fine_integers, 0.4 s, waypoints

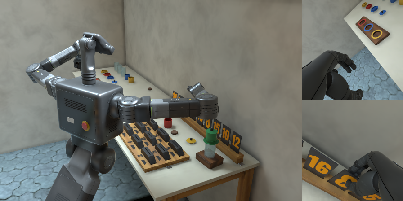R 556 -382 128, 1 0 -100, 86 -52 0, 5, tips 15 37 125, 24 55 126, 6 58 126, -10 40 66, -21 39 59. L 425 499 290, 0 0 -100, -57 -82 0, 49, tips 15 -15 125, 24 -79 126, 6 -78 125, -10 -40 66, -21 -39 60. Base. Camera -802 -892 850, 76 51 -40, 56 -83 -1
55599,-38160,12762,27368,15415,114,502,1541,3686,12472,2408,5543,12588,599,5832,12550,-1012,3995,6581,-2107,3885,5946,42486,49935,28980,29963,-9407,28,4853,1503,-1494,12451,2392,-7875,12573,626,-7819,12525,-1005,-4014,6625,-2112,-3927,5958,0,0,0

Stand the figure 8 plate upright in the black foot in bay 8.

55660,-38173,13600,27366,15416,112,0,1540,4128,12363,2308,5022,12501,600,5195,12561,-1033,4045,6616,-2072,3885,5923,42490,49945,28974,29963,-9407,29,4847,1515,-1451,12451,2388,-7835,12571,621,-7752,12518,-1016,-4043,6557,-2078,-3931,5961,-18,4,-2
